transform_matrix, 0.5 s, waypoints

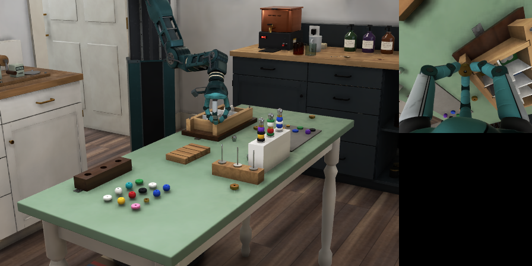R 547 194 80, -1 1 -100, -94 35 1, 20, tips 0 -19 151, 16 9 151, -15 9 151. Base. Camera 2440 -279 644, -93 20 -30, 21 98 -2
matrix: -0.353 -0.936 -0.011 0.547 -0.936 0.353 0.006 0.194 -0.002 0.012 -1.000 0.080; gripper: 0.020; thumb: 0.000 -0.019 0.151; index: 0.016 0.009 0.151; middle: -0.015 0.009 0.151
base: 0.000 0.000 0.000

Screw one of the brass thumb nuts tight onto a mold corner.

matrix: -0.993 -0.117 0.000 0.548 -0.117 0.993 0.001 0.193 0.000 0.001 -1.000 0.081; gripper: 0.019; thumb: 0.000 -0.020 0.151
